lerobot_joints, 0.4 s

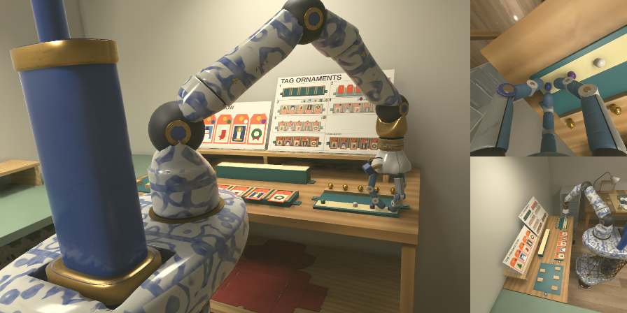R joints 51 49 9 88 -10 44 -68, 432 -370 875, -1 0 -100, 86 50 -1, 21, tips 0 -18 146, 16 9 147, -16 9 147. Torso joints 585. Base. Camera -490 -428 1248, 85 47 -24, 46 -88 -9
{"j1.pos": 50.6, "j2.pos": 49.4, "j3.pos": 8.7, "j4.pos": 87.9, "j5.pos": -10.2, "j6.pos": 43.7, "j7.pos": -67.6, "grip.pos": 15, "thumb_x.pos": 0.0, "thumb_y.pos": -18.3, "thumb_z.pos": 146.3, "index_x.pos": 16.1, "index_y.pos": 9.2, "index_z.pos": 146.7, "middle_x.pos": -16.4, "middle_y.pos": 8.8, "middle_z.pos": 146.7, "t1.pos": 584.7, "forward.pos": 0.0, "left.pos": 0.0, "turn_left.pos": 0.0}

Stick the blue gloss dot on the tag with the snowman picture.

{"j1.pos": 50.7, "j2.pos": 50.3, "j3.pos": 8.9, "j4.pos": 87.3, "j5.pos": -10.1, "j6.pos": 43.7, "j7.pos": -67.9, "grip.pos": 15, "thumb_x.pos": 0.0, "thumb_y.pos": -18.3, "thumb_z.pos": 146.3, "index_x.pos": 16.3, "index_y.pos": 9.4, "index_z.pos": 146.7, "middle_x.pos": -16.1, "middle_y.pos": 9.6, "middle_z.pos": 146.5, "t1.pos": 584.5, "forward.pos": -0.1, "left.pos": 0.1, "turn_left.pos": 0.0}
